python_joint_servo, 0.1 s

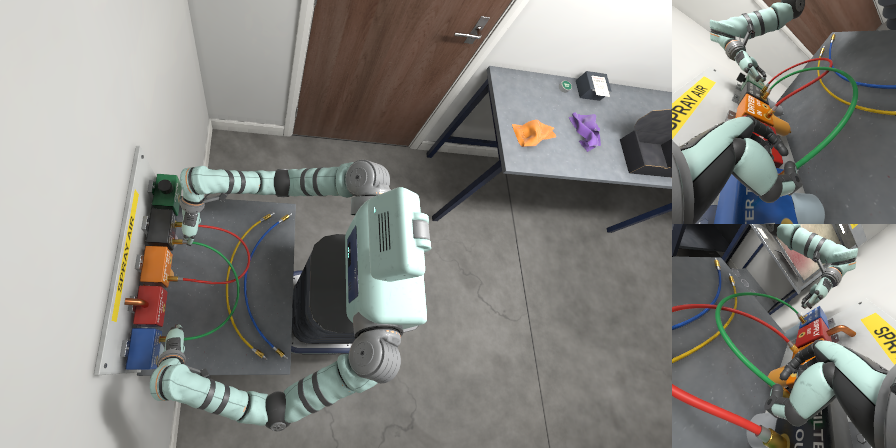R joints 46 19 -6 86 97 -117 -13, 538 -120 179, 13 3 -99, 15 99 5, 5, tips 17 26 91, 15 49 93, 6 38 53. L joints 45 33 -12 83 107 -109 -21, 543 186 177, 14 -2 -99, -14 99 -4, 5, tips 15 -26 91, 16 -49 93, 6 -38 54. Torso joints 330. Base. Camera 334 251 1391, -18 -33 -93, -98 1 19
right.servo_j([0.800, 0.326, -0.107, 1.497, 1.692, -2.042, -0.223])
right.gripper.move(0.005)
right.move_thumb(0.017, 0.026, 0.091)
right.move_index(0.015, 0.049, 0.093)
right.move_middle(0.006, 0.038, 0.053)
left.servo_j([0.791, 0.572, -0.204, 1.451, 1.865, -1.895, -0.363])
left.gripper.move(0.005)
left.move_thumb(0.015, -0.026, 0.091)
left.move_index(0.016, -0.049, 0.093)
left.move_middle(0.006, -0.038, 0.054)
torso.move(0.330)
base.move(0.000, 0.000, 0.000)

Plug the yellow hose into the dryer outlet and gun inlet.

right.servo_j([0.652, 0.370, -0.095, 1.774, 1.599, -2.025, 0.044])
right.gripper.move(0.022)
right.move_thumb(0.014, 0.015, 0.091)
right.move_index(0.013, 0.062, 0.092)
right.move_middle(0.006, 0.038, 0.058)
left.servo_j([0.645, 0.633, -0.189, 1.743, 1.730, -1.806, -0.071])
left.gripper.move(0.021)
left.move_thumb(0.013, -0.016, 0.091)
left.move_index(0.014, -0.062, 0.092)
left.move_middle(0.006, -0.038, 0.058)
